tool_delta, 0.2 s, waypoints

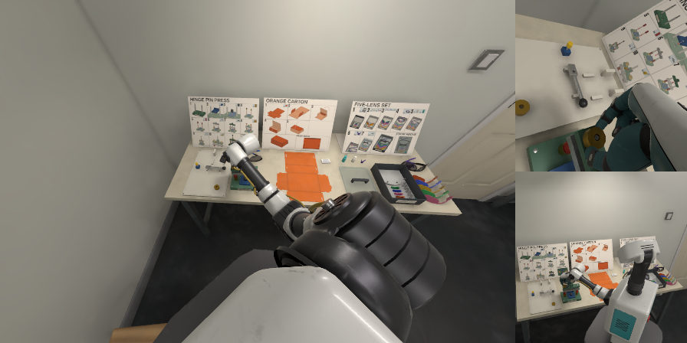R -116 632 552, 0 100 0, -65 0 76, 12, tips 15 27 124, 16 65 124, 7 44 71, -10 40 63, -21 39 57. Base. Head -41 51. Camera 763, 0 78 63, 100 0 0

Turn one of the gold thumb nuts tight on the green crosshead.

R500500500500500504488t501507499i500496499m500500498r500500498l501500499 B500500500
